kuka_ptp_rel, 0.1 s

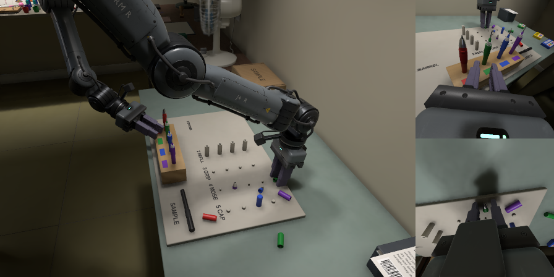R joints 27 -4 -9 38 -5 -72 10, 502 -158 806, -12 -1 -99, 8 -100 0, 29. L joints -27 29 -59 85 31 22 -167, 177 60 863, 76 -55 -34, -58 -81 0, 25. Torso joints 638. Base. Camera 176 -724 1409, 17 78 -60, 98 -20 0

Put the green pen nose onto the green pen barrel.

R: GRIP(7.6)
